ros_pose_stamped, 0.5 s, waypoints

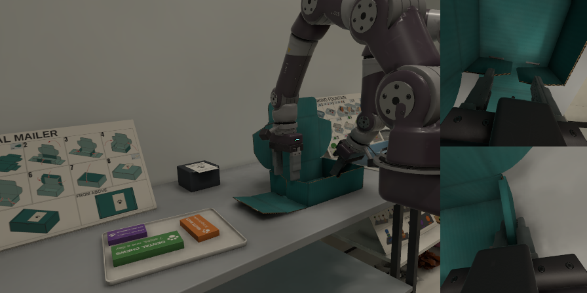R 462 -119 833, 54 -1 -84, -1 -100 0, 14. L 450 122 884, -1 0 -100, -100 3 1, 63. Base. Camera -199 715 1153, 85 -49 -20, -51 -86 -7
right_pose: {position: {x: 0.4618, y: -0.1194, z: 0.8331}, orientation: {x: 0.959, y: -0.006, z: 0.283, w: 0.002}}
right_gripper: {position: 0.0143}
left_pose: {position: {x: 0.4499, y: 0.1220, z: 0.8841}, orientation: {x: 0.695, y: -0.719, z: -0.003, w: 0.003}}
left_gripper: {position: 0.0629}
base: {forward: 0.0000, left: 0.0000, turn_left: 0.000}

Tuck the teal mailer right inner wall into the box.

right_pose: {position: {x: 0.4663, y: -0.1181, z: 0.8131}, orientation: {x: 0.960, y: -0.010, z: 0.280, w: 0.002}}
right_gripper: {position: 0.0123}
left_pose: {position: {x: 0.4488, y: 0.1218, z: 0.8794}, orientation: {x: 0.694, y: -0.719, z: -0.005, w: 0.004}}
left_gripper: {position: 0.0632}
base: {forward: -0.0001, left: 0.0001, turn_left: 0.000}
